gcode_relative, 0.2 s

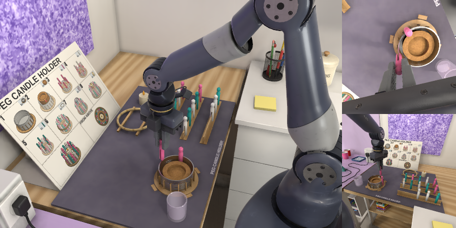R 440 133 926, 1 1 -100, -99 -15 -1, 13. Base. Camera -78 623 1567, 56 -57 -60, -72 -70 -1

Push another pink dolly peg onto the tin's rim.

G91 G1 X-0.4 Y-0.3 Z-7.6 A0.0 B0.0 C0.0 S10.0
